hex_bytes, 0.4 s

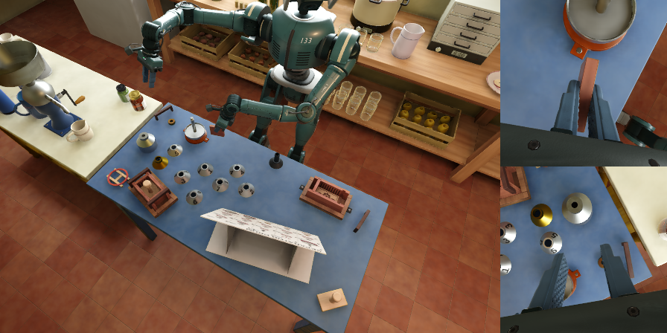R -430 833 950, -28 91 -29, -70 1 72, 37. L -154 1053 879, -42 90 11, 24 0 97, 11. Base. Camera 1152, 0 85 53, 100 0 0

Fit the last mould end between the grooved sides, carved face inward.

800800800800800800A9E63C6D94188877FD642EF0800800800
